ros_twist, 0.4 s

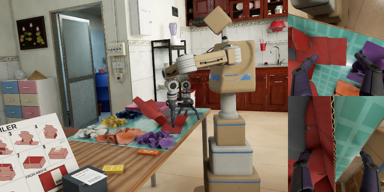R 270 -64 818, -2 25 -97, -100 5 3, 126, tips 0 -75 146, 0 74 146. L 360 207 877, -1 -20 -98, 1 98 -20, 99, tips 0 59 146, 0 -56 147. Base. Camera 283 1731 1287, 16 -97 -16, -99 -15 -7

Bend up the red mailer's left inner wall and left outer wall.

right_twist: {linear: {x: 0.000, y: 0.000, z: 0.000}, angular: {x: 0.00, y: 0.00, z: 0.00}}
right_gripper: {position: 0.118}
right_thumb: {thumb_x: 0.000, thumb_y: 0.000, thumb_z: 0.000}
right_index: {index_x: 0.000, index_y: 0.000, index_z: 0.000}
left_twist: {linear: {x: 0.000, y: 0.015, z: -0.027}, angular: {x: 0.03, y: 0.00, z: 0.00}}
left_gripper: {position: 0.072}
left_thumb: {thumb_x: 0.000, thumb_y: -0.022, thumb_z: 0.001}
left_index: {index_x: 0.000, index_y: 0.036, index_z: -0.016}
cmd_vel: {linear: {x: 0.000, y: 0.000}, angular: {z: 0.000}}
